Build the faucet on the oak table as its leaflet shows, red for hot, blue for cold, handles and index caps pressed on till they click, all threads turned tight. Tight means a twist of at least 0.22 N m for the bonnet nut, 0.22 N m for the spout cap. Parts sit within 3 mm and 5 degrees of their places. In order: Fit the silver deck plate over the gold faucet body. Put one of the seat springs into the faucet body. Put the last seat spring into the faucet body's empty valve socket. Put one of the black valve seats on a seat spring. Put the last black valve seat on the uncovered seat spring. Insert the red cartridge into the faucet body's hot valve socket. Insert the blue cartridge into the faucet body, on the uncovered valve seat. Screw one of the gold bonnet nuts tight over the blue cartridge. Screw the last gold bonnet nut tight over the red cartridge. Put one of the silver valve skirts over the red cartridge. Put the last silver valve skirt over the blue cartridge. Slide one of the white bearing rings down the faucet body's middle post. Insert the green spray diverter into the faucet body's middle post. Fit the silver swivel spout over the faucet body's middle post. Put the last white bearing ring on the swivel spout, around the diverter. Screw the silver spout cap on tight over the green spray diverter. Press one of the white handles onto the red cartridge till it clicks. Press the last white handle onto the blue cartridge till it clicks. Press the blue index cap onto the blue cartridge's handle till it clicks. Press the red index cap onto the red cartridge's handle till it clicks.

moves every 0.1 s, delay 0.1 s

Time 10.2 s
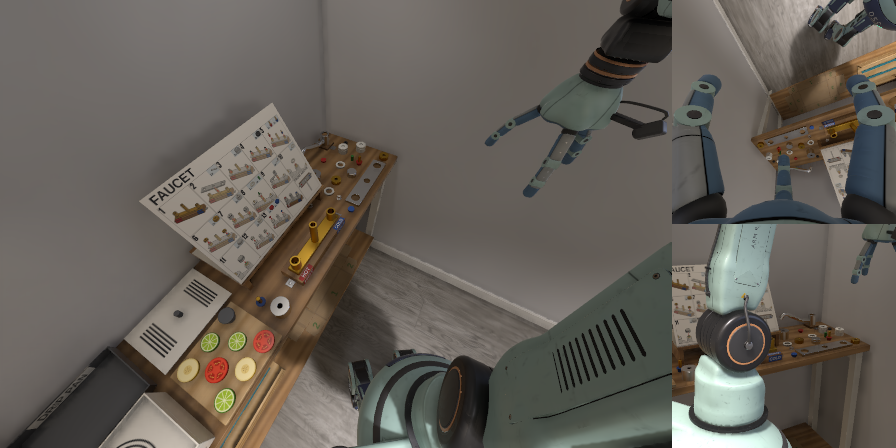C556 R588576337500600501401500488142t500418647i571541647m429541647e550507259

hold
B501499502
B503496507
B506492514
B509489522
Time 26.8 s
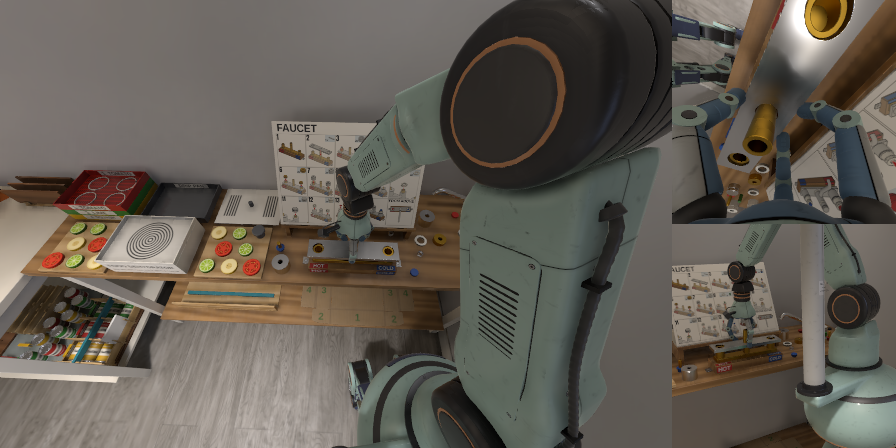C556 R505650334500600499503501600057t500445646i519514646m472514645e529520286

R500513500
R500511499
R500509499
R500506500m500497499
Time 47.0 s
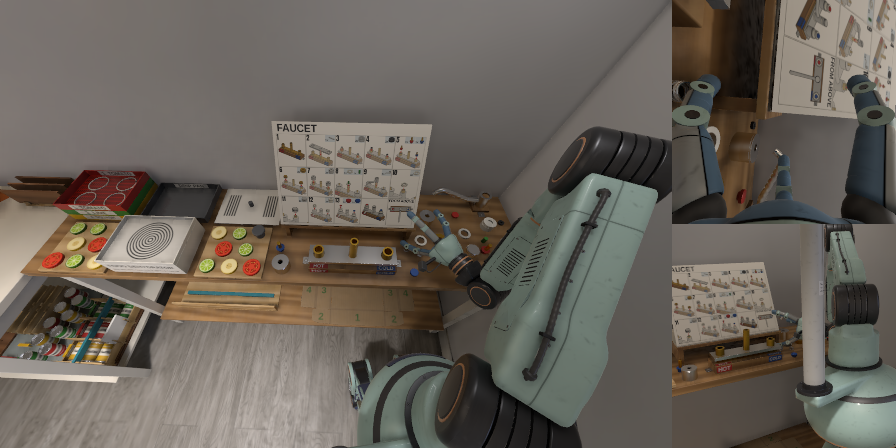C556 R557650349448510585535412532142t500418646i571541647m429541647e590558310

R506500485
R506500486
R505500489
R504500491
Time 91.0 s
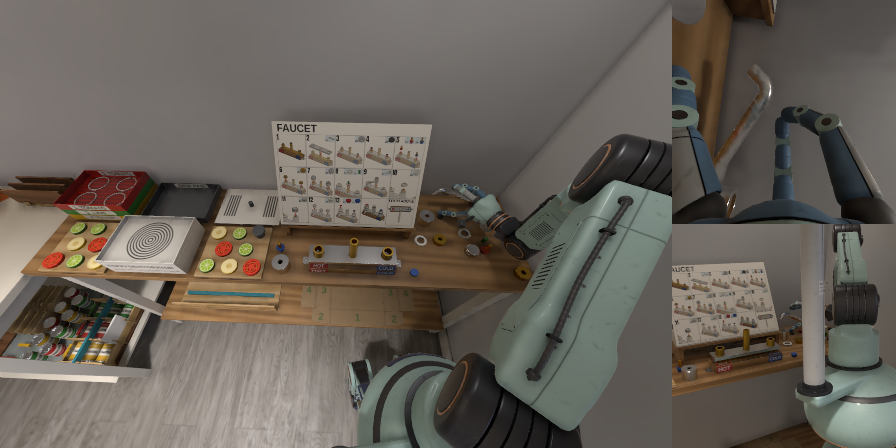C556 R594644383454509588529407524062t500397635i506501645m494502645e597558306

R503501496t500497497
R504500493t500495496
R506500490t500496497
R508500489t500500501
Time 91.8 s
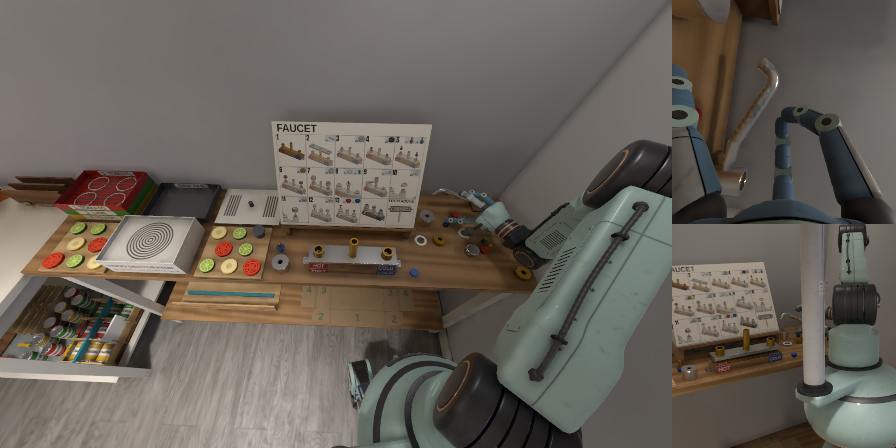C556 R599644376454509588529407524062t500396634i506501645m494502645e601558302

R503496495
R501492498
R500488500
R500487500
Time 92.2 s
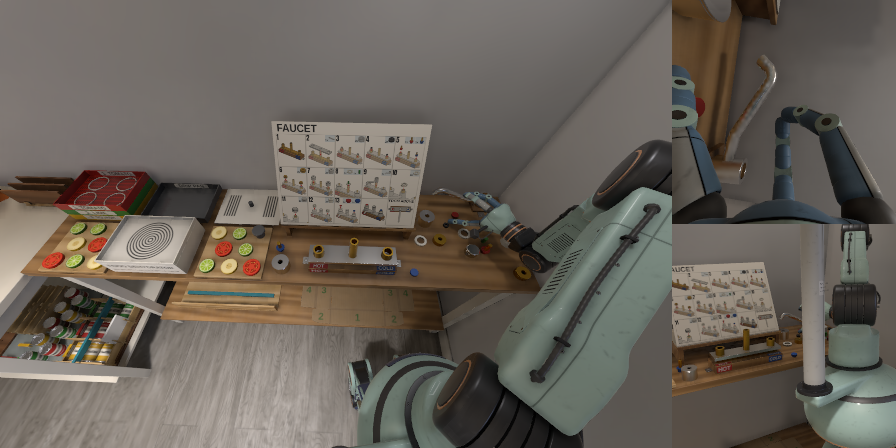C556 R600642374454509588529407524062t500396635i506501645m494502645e602557300

R500492500
hold
hold
R500498500497503497500t500518510i504505495m496504495
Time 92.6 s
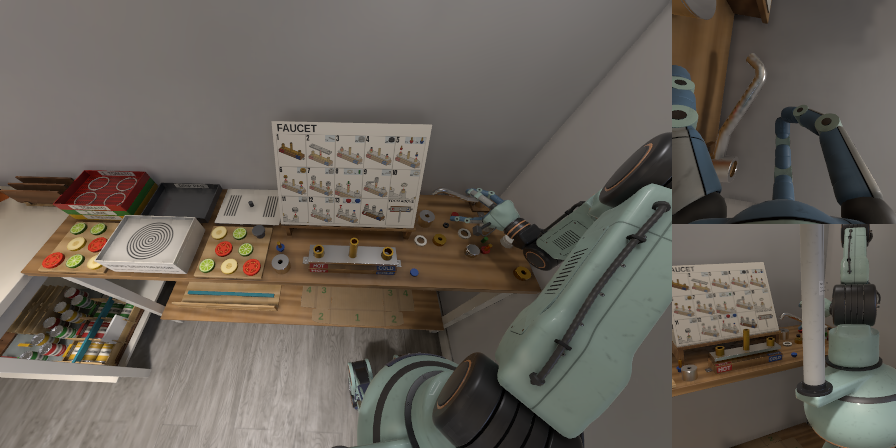C556 R600639374454509588529407524062t500396635i506501645m494502645e601554299

R498496500493507494500t500534512i514510488m486510488
R496494499490509492500t500530509
R496494498489510491500t500524503
R496494498487512489500t500518500
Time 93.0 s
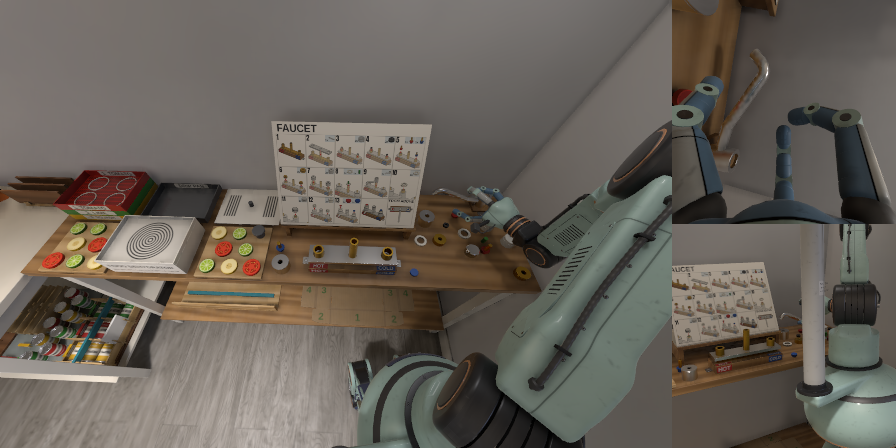C556 R600638374463520591524408530056t500426647i515508634m485508634e596546297

R496494497486512487500t500516500
R495495496484512486500i501501500
R495496495483512485500t500504500
R495498494482512485500t500499500
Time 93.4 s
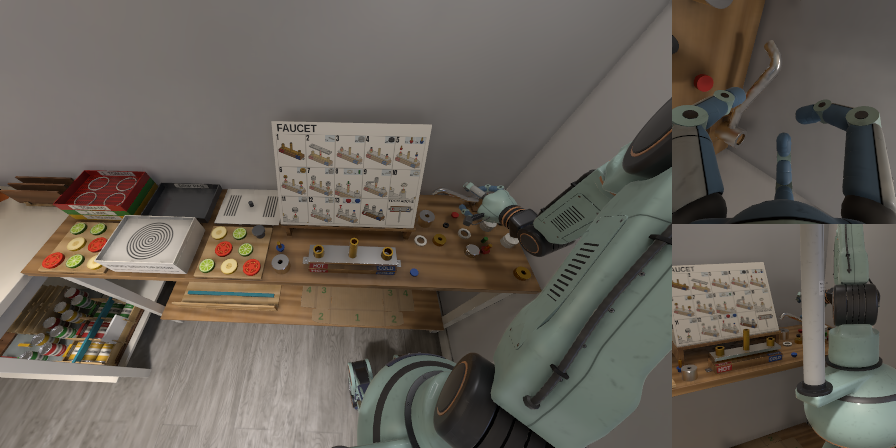C556 R599636372485543589514412545051t500445647i520511633m480511633e581530292

R494501494481512486500t500497500
R494505493479511488500t500496500
R494508493478510491500t500489500i498499499m502499499
R495512493477509494500t500495501i492496496m507496496
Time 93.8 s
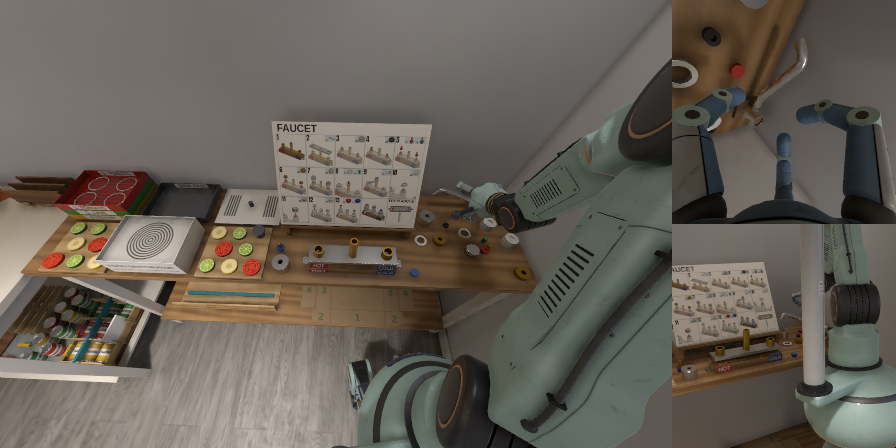C556 R597637369511567574506425566053t500443647i520512633m480512633e566521286

R496516494477508497500t500497500i500501500m499500500
R495520495477507501500i502501501m498501501
R494523496477507505500
R495525498478506508500
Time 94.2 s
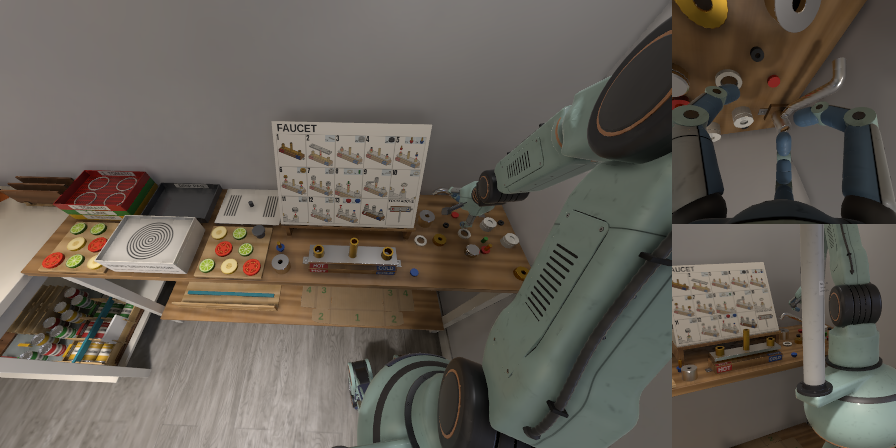C556 R595644366522586546513451586054t500438647i518511632m481510632e561521289

R495526499480505510500
R495526500482504510500t500497500
R496524501484503510500t500498502i493496496m507496496
R496522501487503510500t500509502i486492491m513493491
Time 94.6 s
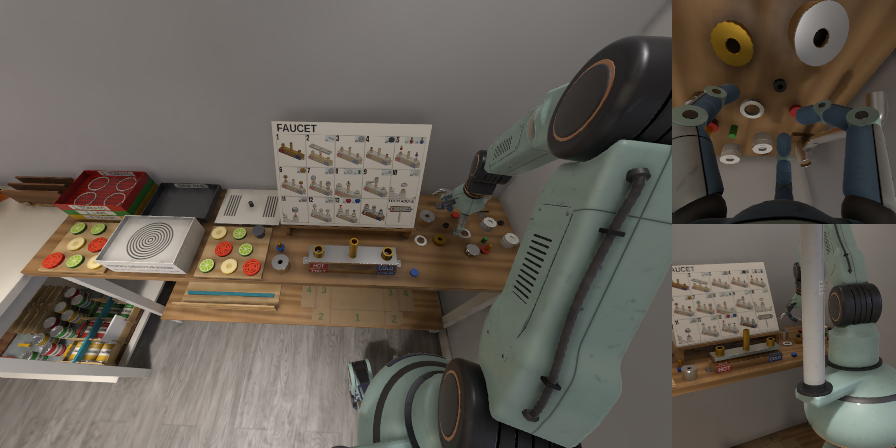C556 R593656364512598516524482595057t500437647i520511632m480511632e564531300

R497518501490502509500t500518501i483491488m516491488
R499510501495501505500i489494492m511494492
Rt500492498i512507508m489507508
R500500500500500500500t500488498
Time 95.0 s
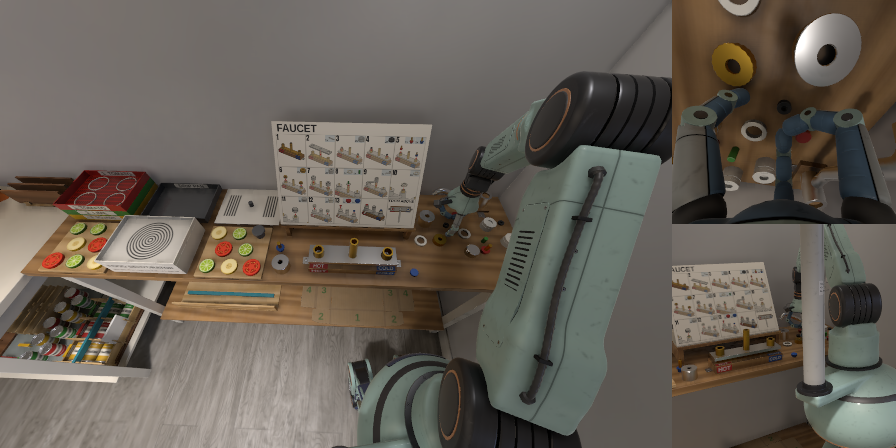C556 R591663364500600500528500596027t500451649i507503624m493503623e567539307

Rt500489498
Rt500495499
hold
Rt500495501i500500499m499500500
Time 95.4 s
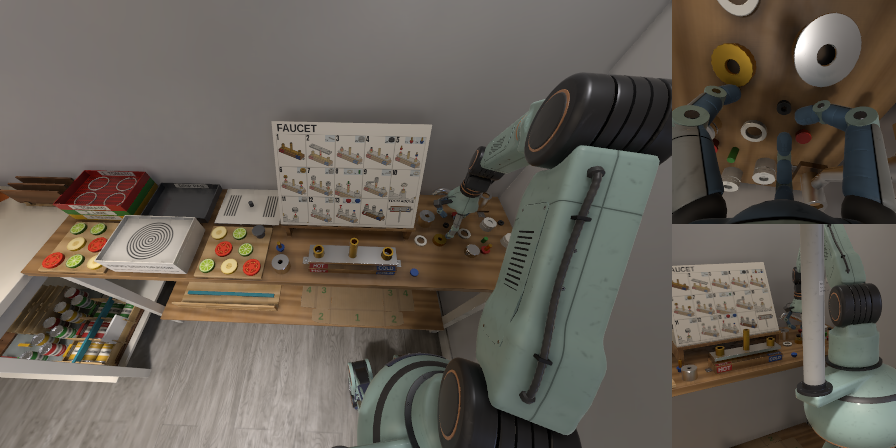C556 R591663364500600500528500596055t500438647i519511633m481511632e568540307

Rt500497503i493496496m507496496
Rt500508503i486492491m514492491
Rt500517502i484491489m516490489
Rt500517500i489494492m511493492
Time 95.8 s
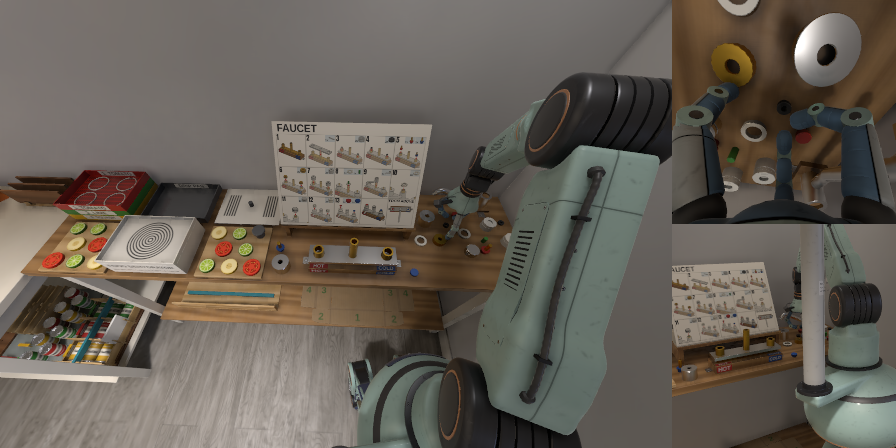C556 R591663364500600500528500596042t500439650i511506627m489507627e568540307

Rt500512499i496497498m504497498
Rt500506498i498500500
Rt500482497i513509509m487509508
Rt500484498
